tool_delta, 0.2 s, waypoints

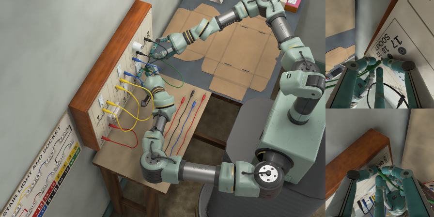R -39 1456 1088, -89 36 -28, 41 35 -84, 12, tips 0 -14 146, 13 6 144, -13 6 144. L -76 1455 1003, -34 31 89, -94 -17 -31, 19, tips 0 16 145, 16 -9 147, -15 -9 147. Base. Camera 1660, 0 87 49, 100 0 0

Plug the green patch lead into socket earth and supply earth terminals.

R500499501500500500502t500494502i500500500m502499500 L500502501500500500505t500509504i500500500m500500500
